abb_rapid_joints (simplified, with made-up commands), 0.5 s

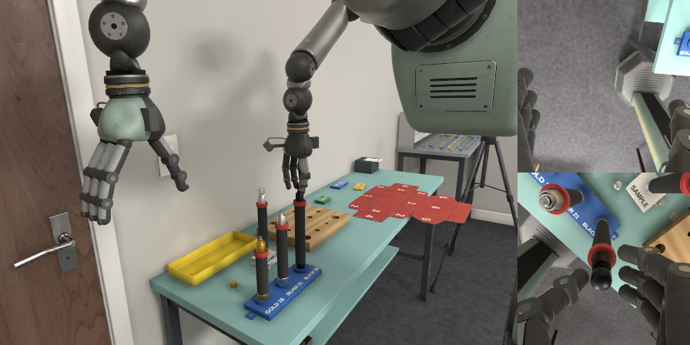R joints 112 14 -131 115 -50 6 -137, 439 -78 244, 0 -1 -100, 79 -62 1, 29, tips 0 -24 145, 23 22 146, 0 23 147, -23 22 146. L joints 146 73 -144 121 -83 12 -138, 407 420 367, 0 0 -100, 0 -100 0, 126, tips 0 76 145, 23 -74 147, 0 -74 147, -23 -74 147. Torso joints 941. Base. Camera -41 688 524, 61 -75 -26, -78 -62 -4
T_ROB_R: MoveAbsJ [112.4,14.1,-130.9,115.0,-50.2,6.0,-136.6], v10, fine, tool0;
T_ROB_R: g_MoveTo 29.3;
T_ROB_R: Set_thumb [0.0,-24.3,145.0];
T_ROB_R: Set_index [23.0,22.2,146.5];
T_ROB_R: Set_middle [0.0,22.7,146.8];
T_ROB_R: Set_ring [-23.0,21.9,146.4];
T_ROB_L: MoveAbsJ [146.2,73.0,-144.5,121.3,-82.8,11.8,-138.1], v10, fine, tool0;
T_ROB_L: g_MoveTo 126.1;
T_ROB_L: Set_thumb [0.0,75.7,144.9];
T_ROB_L: Set_index [23.0,-74.1,146.5];
T_ROB_L: Set_middle [0.0,-74.1,146.5];
T_ROB_L: Set_ring [-23.0,-74.1,146.5];
Set_torso [941.1];
Set_base [0.0,0.0,0.0];

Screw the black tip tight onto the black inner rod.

T_ROB_R: MoveAbsJ [112.4,14.1,-130.7,115.4,-50.4,5.8,-135.7], v10, fine, tool0;
T_ROB_R: g_MoveTo 9.8;
T_ROB_R: Set_thumb [0.0,-15.6,145.0];
T_ROB_R: Set_index [23.0,13.5,146.5];
T_ROB_R: Set_middle [0.0,12.8,146.8];
T_ROB_R: Set_ring [-23.0,13.2,146.4];
Set_base [0.0,-0.1,0.0];
